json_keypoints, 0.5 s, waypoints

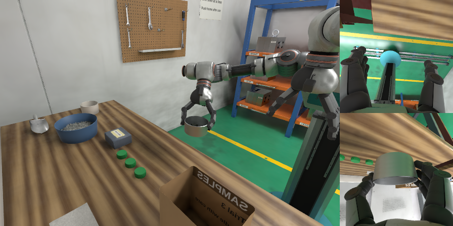R 611 -378 154, 56 32 -76, -50 87 0, 88, tips 0 -56 145, 23 46 147, 0 50 146, -23 47 147. L 553 -75 262, 0 0 -100, 0 -100 0, 126, tips 0 76 145, 23 -74 147, 0 -74 147, -23 -74 147. Base. Camera 1114 0 481, -62 -66 -42, -73 68 1
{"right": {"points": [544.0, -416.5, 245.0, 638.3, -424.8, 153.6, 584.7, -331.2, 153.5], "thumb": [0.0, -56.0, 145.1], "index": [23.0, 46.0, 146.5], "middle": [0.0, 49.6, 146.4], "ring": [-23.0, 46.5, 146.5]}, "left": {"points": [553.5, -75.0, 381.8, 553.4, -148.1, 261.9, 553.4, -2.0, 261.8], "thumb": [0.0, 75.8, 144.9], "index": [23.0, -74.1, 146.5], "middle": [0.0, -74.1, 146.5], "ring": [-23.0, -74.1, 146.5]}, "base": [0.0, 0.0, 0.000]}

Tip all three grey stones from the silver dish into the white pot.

{"right": {"points": [544.0, -416.5, 245.5, 634.6, -418.3, 154.1, 588.4, -337.5, 154.1], "thumb": [0.0, -41.8, 145.6], "index": [23.0, 38.2, 146.4], "middle": [0.0, 38.4, 146.3], "ring": [-23.0, 38.6, 146.4]}, "left": {"points": [553.4, -75.4, 381.9, 553.4, -148.6, 261.9, 553.4, -2.5, 261.8]}, "base": [-0.7, -45.9, 0.000]}
